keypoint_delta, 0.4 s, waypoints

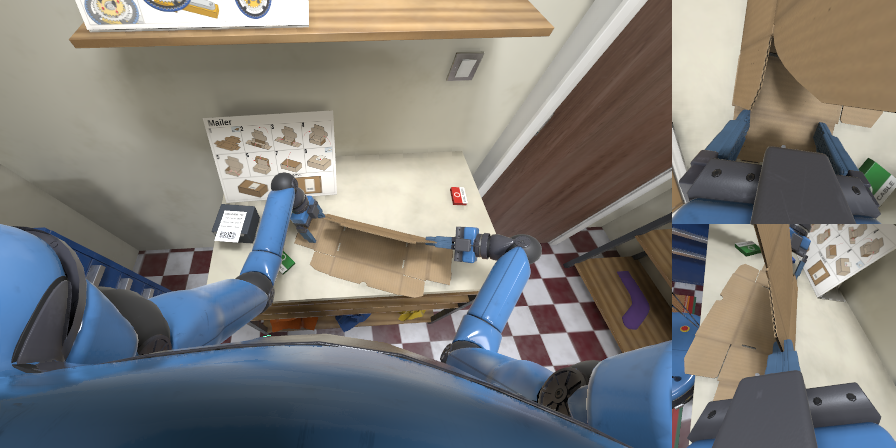R 288 700 343, -78 51 35, 5 -52 85, 3. L -65 806 447, 36 93 -10, -27 0 -96, 92. Base. Head 8 60. Camera 825, 1 87 50, 100 -1 0

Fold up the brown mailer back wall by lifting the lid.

R475508483529530505519530493 L499508500501500495501501504 B500501500 E495500
